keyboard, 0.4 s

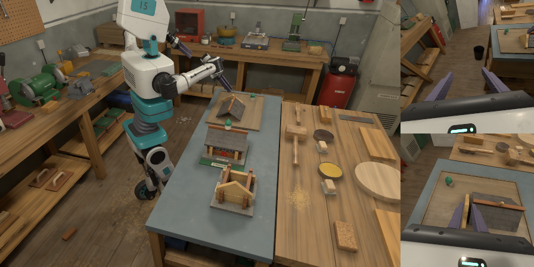R 208 767 1579, 64 74 -18, -28 0 -96, 24. L -76 675 2027, 78 62 -3, -3 0 -100, 89. Base. Camera 881, 0 59 81, 100 -1 0

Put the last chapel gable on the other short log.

R> d8 f33 s2
